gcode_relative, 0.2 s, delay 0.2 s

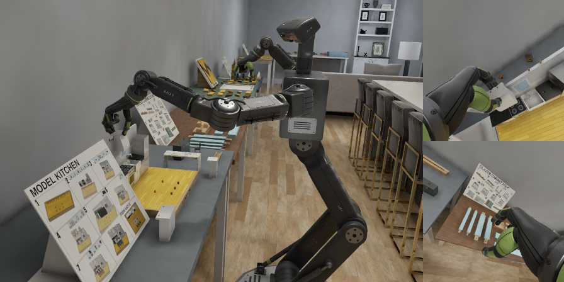R 301 -498 318, 1 -1 -100, 98 -17 1, 67, tips 15 5 125, 24 88 126, 6 88 125, -10 40 66, -22 39 59. L 671 343 214, 4 -1 -100, -100 2 -4, 27, tips 15 -26 124, 24 -68 125, 6 -68 125, -10 -43 56, -22 -42 51. Base. Camera 131 1687 598, 14 -95 -28, -99 -16 4

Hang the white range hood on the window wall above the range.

T1 G91 G1 X0.0 Y0.0 Z0.0 A0.0 B0.0 C0.0 S67.9
T2 G91 G1 X2.0 Y0.3 Z-1.7 A0.0 B0.5 C-0.5 S12.2
